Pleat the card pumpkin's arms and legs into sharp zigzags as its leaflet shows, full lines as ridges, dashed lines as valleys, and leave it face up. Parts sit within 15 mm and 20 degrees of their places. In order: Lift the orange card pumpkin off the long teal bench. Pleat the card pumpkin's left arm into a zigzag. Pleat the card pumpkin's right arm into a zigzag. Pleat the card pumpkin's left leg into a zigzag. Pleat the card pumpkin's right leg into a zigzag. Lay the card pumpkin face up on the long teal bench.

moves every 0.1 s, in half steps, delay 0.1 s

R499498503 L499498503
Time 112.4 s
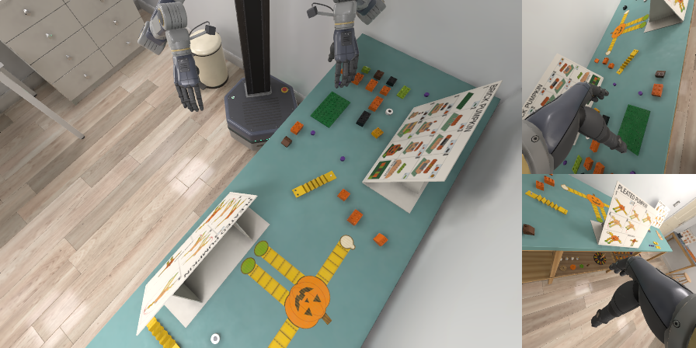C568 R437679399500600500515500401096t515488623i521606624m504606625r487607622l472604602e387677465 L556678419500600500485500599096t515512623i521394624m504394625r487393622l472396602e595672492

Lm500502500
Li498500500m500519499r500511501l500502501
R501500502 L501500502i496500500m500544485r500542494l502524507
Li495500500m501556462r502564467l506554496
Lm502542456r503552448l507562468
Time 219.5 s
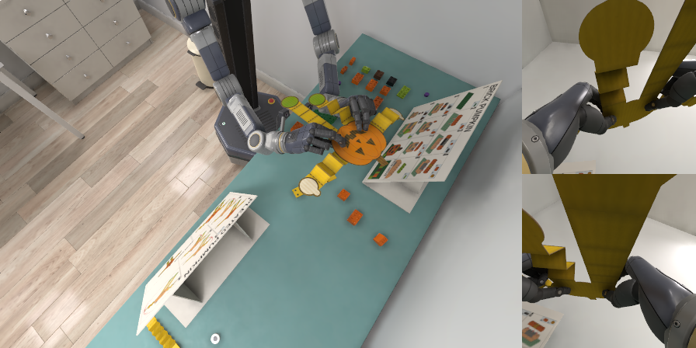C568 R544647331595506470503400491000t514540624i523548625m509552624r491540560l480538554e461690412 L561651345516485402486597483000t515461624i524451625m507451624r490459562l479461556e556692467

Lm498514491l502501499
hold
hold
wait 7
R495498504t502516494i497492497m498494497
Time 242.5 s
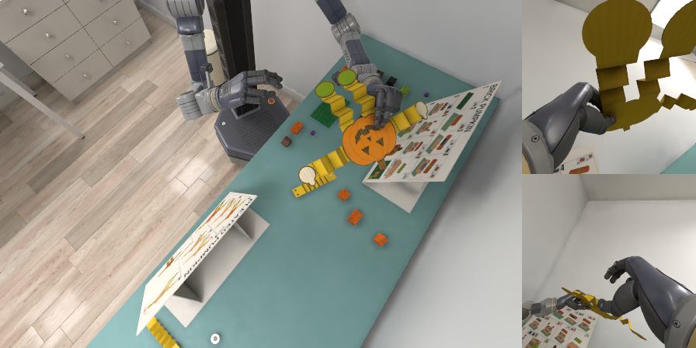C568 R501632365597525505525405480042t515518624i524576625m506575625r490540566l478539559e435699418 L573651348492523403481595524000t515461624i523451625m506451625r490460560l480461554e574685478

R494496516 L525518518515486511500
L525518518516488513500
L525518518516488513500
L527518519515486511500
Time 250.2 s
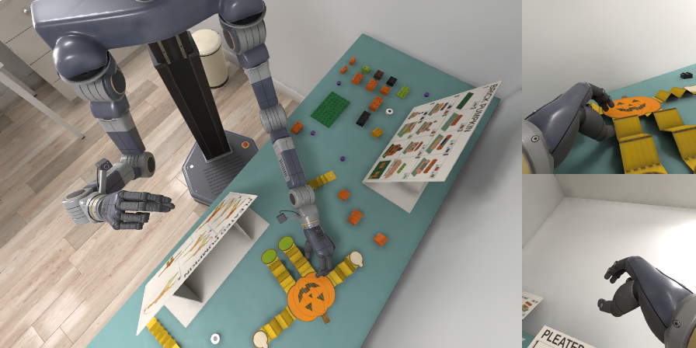C568 R444631286597524496523405480042t515518624i524576625m506575625r490540566l478539559e384701342 L534723258493570429443556560033t515478625i524431625m506431625r490460565l478461559e503698386

L509452511t500497500
L508446510502502495500
L508448510502508490500
L512456512504514483500
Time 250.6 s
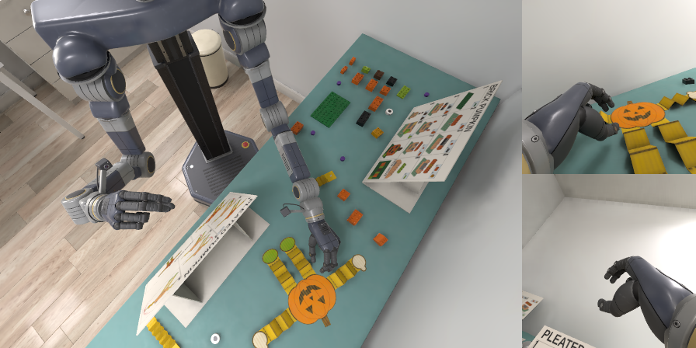C568 R444631286597524496523405480042t515518624i524576625m506575625r490540566l478539559e384701342 L536716261493570429444556561031t515477625i524431625m506431625r490460566l478461559e503699388

L515466515506518478500
L514472518507520475500
L515474520508520473500
L513474521508522473500
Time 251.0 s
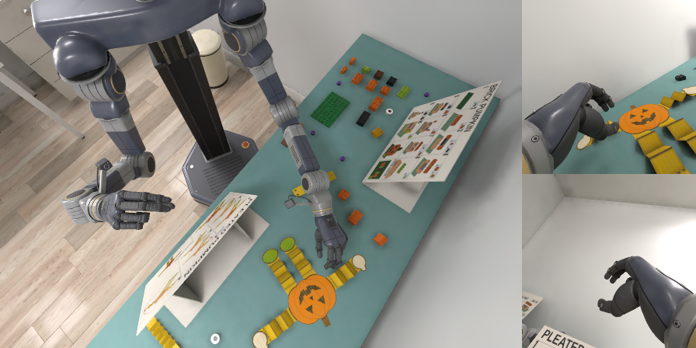C568 R444631286597524496523405480042t515518624i524576625m506575625r490540566l478539559e384701342 L540707264496574433462561569030t515476625i524431625m506431625r490460566l478461559e514696392

L512472519506522474500
L514476518506520474500
L511478517505518476500
L505484513505512485500
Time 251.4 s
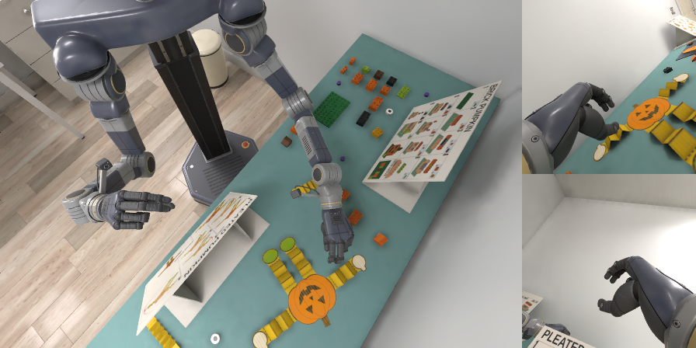C568 R444631286597524496523405480042t515518624i524576625m506575625r490540566l478539559e384701342 L543702268501577437483562576030t515476625i524431625m506431625r490460566l478461559e525690396

L502490506502506495500
hold
hold
hold
